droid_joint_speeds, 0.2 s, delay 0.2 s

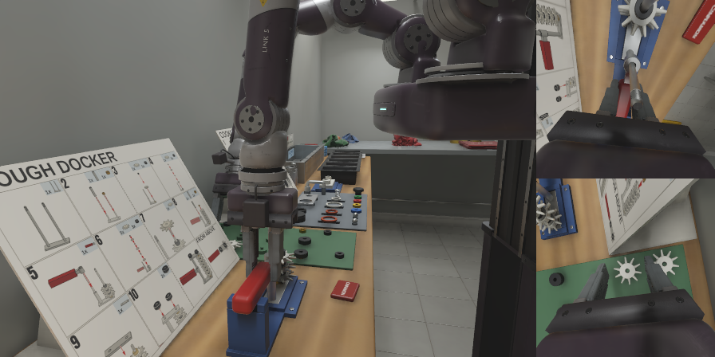R joints -5 61 27 81 84 31 21, 462 -36 62, 7 52 -85, 99 -12 1, 64. L joints 5 18 74 81 -19 7 99, 338 220 86, 1 4 -100, -100 10 0, 26. Torso joints 880. Base. Camera 246 719 326, 16 -97 -19, -99 -16 -2

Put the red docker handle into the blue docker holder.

[0.00, 0.00, 0.00, 0.00, 0.00, 0.00, 0.00, 0.32, 0.02, 0.05, -0.08, 0.07, 0.05, -0.04, -0.11, 0.55, 0.000, 0.000, 0.000, 0.00]
